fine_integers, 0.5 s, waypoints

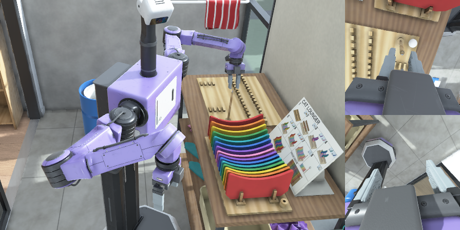R 329 -429 419, 0 0 -100, 0 -100 0, 94. L 280 538 259, 13 -22 -97, -86 -51 0, 30. Base. Camera 619 -1103 1244, -31 75 -59, 91 41 4
32902,-42889,41912,31411,12,41,9400,28029,53792,25875,26040,-14774,3349,2963,0,0,0

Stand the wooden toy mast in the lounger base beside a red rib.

32917,-42878,41909,31411,6,45,9400,27883,53696,18927,25997,-14764,3475,2963,-1,0,4
